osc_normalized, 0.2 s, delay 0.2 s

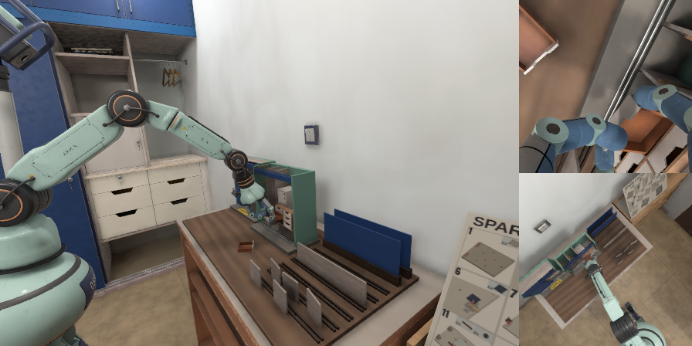R 673 -120 120, 34 -5 -94, 93 -15 35, 38, tips 0 10 127, 32 17 148, -31 17 148. Base. Camera 258 -852 476, 48 85 -21, 86 -51 -8

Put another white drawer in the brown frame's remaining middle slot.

[0.045, -0.025, 0.000, -0.001, 0.000, 0.071, 0.67, 0.000, 0.000, 0.000, 0.000, 0.000, 0.000, 0.000, 0.000, 0.000, 0.000, 0.000, 0.000]
